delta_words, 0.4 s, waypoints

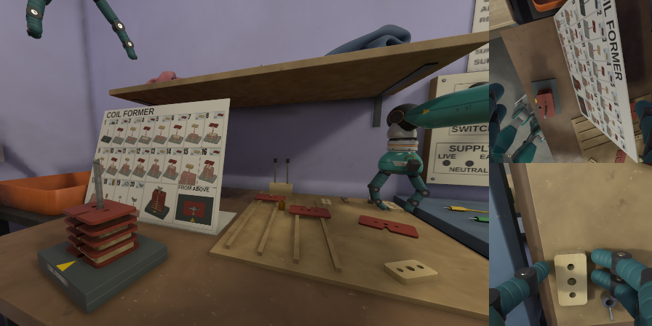R 414 159 436, -2 100 0, -93 -2 37, 41, tips 0 -30 145, 12 29 146, -12 28 146. L -319 -217 361, 4 99 14, 59 -14 79, 126, tips 0 75 145, 12 -74 147, -12 -74 147. Base. Head -3 6. Camera 183, 0 10 100, 100 0 0

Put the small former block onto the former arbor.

R down 1 near 1 ccw 1 close 11t500507500i500495500m500495500 L down 1 away 1 B500500500 E500501
